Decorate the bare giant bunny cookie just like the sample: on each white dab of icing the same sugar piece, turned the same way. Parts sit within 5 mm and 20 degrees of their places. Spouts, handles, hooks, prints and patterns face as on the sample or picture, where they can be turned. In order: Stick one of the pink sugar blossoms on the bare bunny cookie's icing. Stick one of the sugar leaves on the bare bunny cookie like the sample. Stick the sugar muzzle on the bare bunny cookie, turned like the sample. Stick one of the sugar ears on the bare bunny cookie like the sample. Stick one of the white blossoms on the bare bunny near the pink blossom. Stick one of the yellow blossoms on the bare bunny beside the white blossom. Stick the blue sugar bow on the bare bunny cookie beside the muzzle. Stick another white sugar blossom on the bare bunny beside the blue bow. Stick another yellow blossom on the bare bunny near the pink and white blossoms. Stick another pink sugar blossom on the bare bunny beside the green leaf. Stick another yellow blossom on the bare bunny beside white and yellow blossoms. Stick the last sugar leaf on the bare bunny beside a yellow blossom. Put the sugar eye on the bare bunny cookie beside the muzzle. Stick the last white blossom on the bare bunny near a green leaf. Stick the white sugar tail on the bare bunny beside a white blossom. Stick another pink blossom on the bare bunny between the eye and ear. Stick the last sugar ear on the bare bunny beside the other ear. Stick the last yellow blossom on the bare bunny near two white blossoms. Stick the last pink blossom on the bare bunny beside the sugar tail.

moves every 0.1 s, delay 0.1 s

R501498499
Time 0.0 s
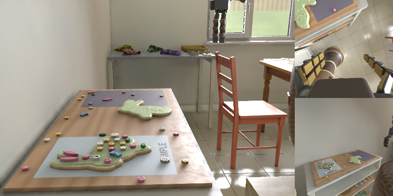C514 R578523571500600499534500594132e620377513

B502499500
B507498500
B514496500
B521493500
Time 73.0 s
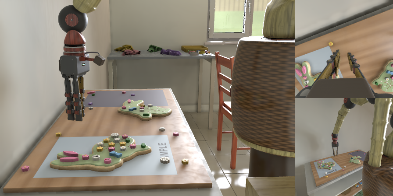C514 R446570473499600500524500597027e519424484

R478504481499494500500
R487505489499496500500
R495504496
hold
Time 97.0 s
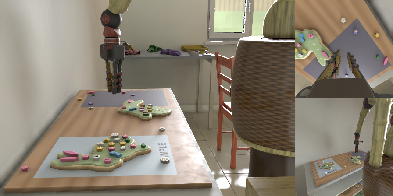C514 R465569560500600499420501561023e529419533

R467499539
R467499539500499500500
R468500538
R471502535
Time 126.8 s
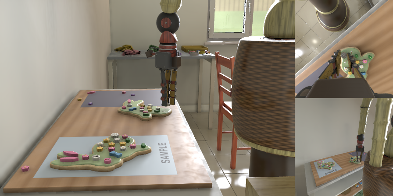C514 R519573521500600500443500418022e545401515

R502507500
R502504500500500500510
R502501500500500500505
R501500500
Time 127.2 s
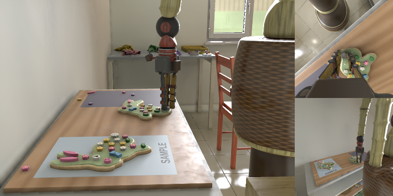C514 R519576521500600500443500418022e543404516

hold
R501499501
R501499501500500500493
R501499501500500500496
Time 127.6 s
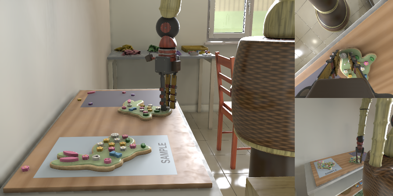C514 R519576521500600500443500418030e542405516

hold
hold
hold
hold
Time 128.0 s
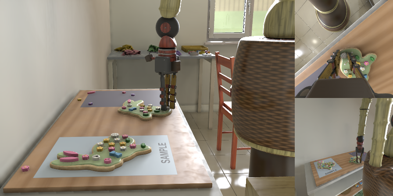C514 R519576521500600500443500418026e542405516

hold
R501492500
R501486501500501501500
R498485505500502501500
R496488511500504500500
R489491522500507500500
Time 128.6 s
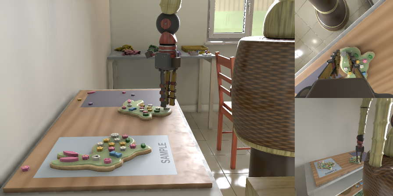C514 R519572522500600500442500419026e545401516

R482493532500510500500
R478495540499513500500
R475496545500515500500
R474496548500516500500
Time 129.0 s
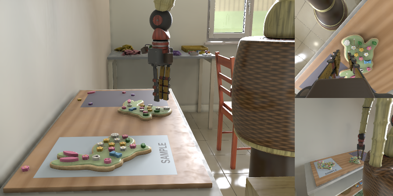C514 R512570533500600499432500427026e545402523

R474497547501517500500
R474497547501517500500
R474497546501516500500
R474498547500516501500
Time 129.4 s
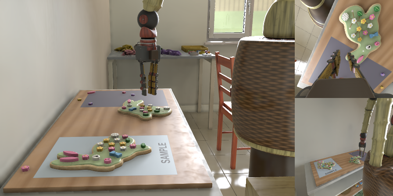C514 R501569552500600499416500445026e543406533

R474498547500516501500
R474498547501516500500
R474499546501516500500
R473500546501516501500
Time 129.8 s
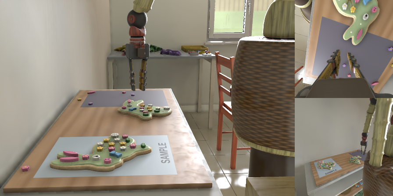C514 R491569569500600499407500463026e540412543

R474500546501516501500
R476501542501515501500
R480503535501513500500
R486505525501509500500
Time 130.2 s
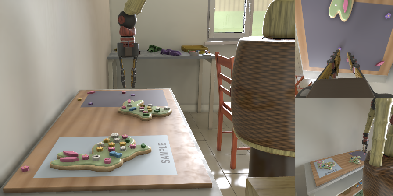C514 R479570590500600499401500487026e537421552

R491505515501505501500
R497503506
R500500501501501501500
hold
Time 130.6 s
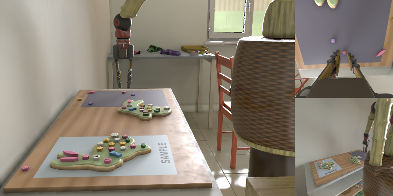C514 R474573598500600499400500496026e535428555

hold
hold
hold
hold
R500498498
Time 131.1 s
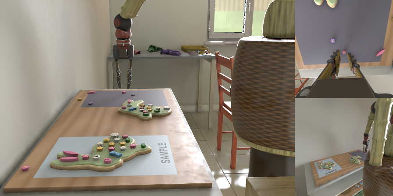C514 R474573598500600500400500497026e535428555

hold
hold
hold
R500503498500501500500
R499508498500502500500
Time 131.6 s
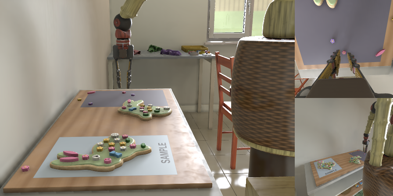C514 R474573598500600500400500497026e535428555

R499511498
R500510498500501500486
R501507498
R501504499
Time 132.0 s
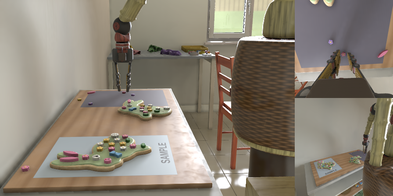C514 R473577598500600500400500499026e534431556

hold
hold
hold
R501499499500500500495
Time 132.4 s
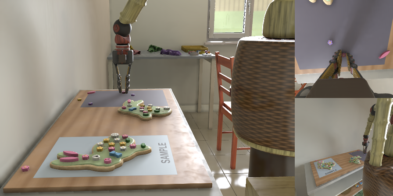C514 R473579598500600500400500499015e533432556

hold
hold
R501490499
R501481498
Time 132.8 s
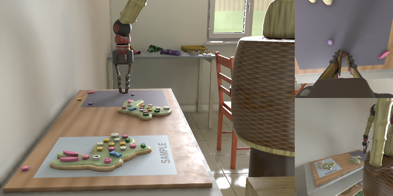C514 R473579598500600500400500499014e533433556

R501478494
R503483488
R506489477500499500500
R507490467
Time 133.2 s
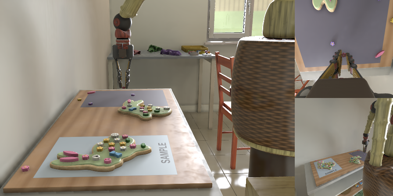C514 R474572595500600500400500499014e535427554

R509493457500499500500
R510494453500499499500
R511496451499498499500
R511496451
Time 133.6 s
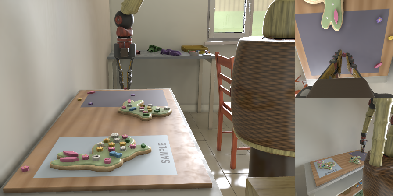C514 R478570577500600501400500497014e535419545

R511497451499499500500
R511498451500499500500
R511499451499498500500
R511499452
